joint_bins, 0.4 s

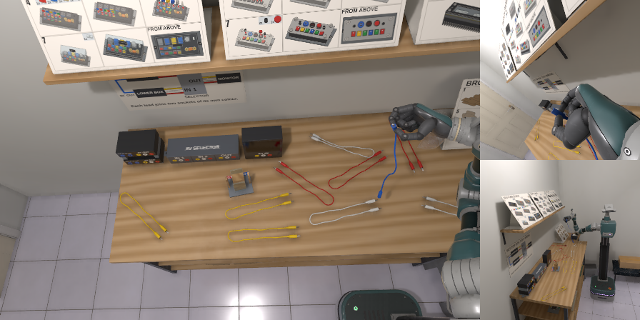R joints -46 46 121 122 89 -81 83, 207 -536 497, 93 25 -26, 26 -97 -1, 1, tips 18 34 106, 19 56 108, 6 45 62, -10 43 55, -22 42 51. Torso joints 734. Base. Camera 534 -114 1276, 8 -42 -91, -100 2 -10

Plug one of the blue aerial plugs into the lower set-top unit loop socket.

128 128 128 128 128 128 128 1 128 128 128 128 128 128 128 128 128 128 128 128 128 128 128 128 128 128 128
